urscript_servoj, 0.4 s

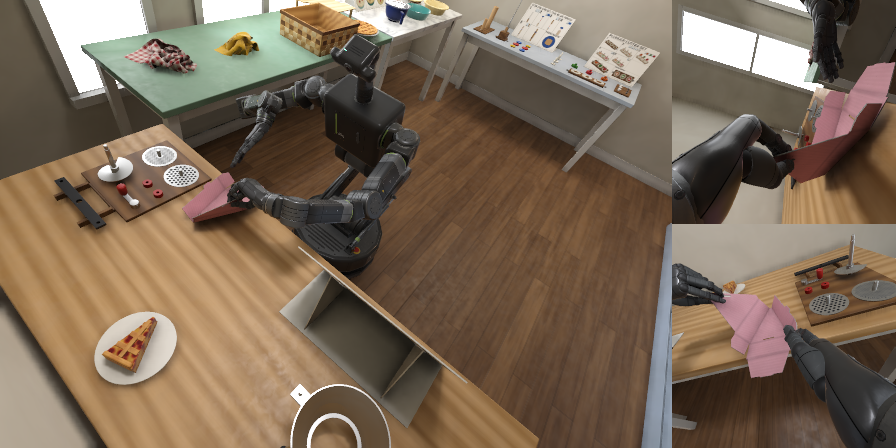R joints 60 50 -31 139 52 -81 106, 485 -116 876, 18 75 -63, 93 -35 -14, 30, tips 55 104 74, 27 143 97, 5 154 102, -18 145 98, -39 121 88. L joints 92 13 -32 47 103 -75 -94, 725 29 944, 46 -57 -68, 33 82 -47, 0, tips 16 -40 123, 24 -50 126, 6 -50 124, -10 -42 56, -22 -42 51. Torso joints 120. Base. Camera 1126 597 1676, -58 -32 -75, -64 75 18
servoj([1.0479, 0.8764, -0.5326, 2.4247, 0.9018, -1.4146, 1.8468]) # right
rq_move(176) # right
set_thumb([0.055, 0.104, 0.074]) # right
set_index([0.027, 0.143, 0.097]) # right
set_middle([0.005, 0.154, 0.102]) # right
set_ring([-0.018, 0.145, 0.098]) # right
set_little([-0.039, 0.121, 0.088]) # right
servoj([1.6103, 0.2204, -0.5591, 0.8138, 1.8039, -1.3105, -1.6442]) # left
rq_move(255) # left
set_thumb([0.016, -0.040, 0.123]) # left
set_index([0.024, -0.050, 0.126]) # left
set_middle([0.006, -0.050, 0.124]) # left
set_ring([-0.010, -0.042, 0.056]) # left
set_little([-0.022, -0.042, 0.051]) # left
set_torso([0.120])
set_base([0.000, 0.000, 0.0000])

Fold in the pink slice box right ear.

servoj([0.9856, 0.8848, -0.5131, 2.4129, 0.8690, -1.3635, 1.8833]) # right
set_middle([0.005, 0.153, 0.102]) # right
set_ring([-0.017, 0.145, 0.098]) # right
set_little([-0.040, 0.122, 0.085]) # right
servoj([1.6097, 0.2204, -0.5595, 0.8144, 1.8029, -1.3096, -1.6453]) # left
set_thumb([0.021, -0.078, 0.100]) # left
set_index([0.017, -0.026, 0.113]) # left
set_middle([0.004, -0.034, 0.113]) # left
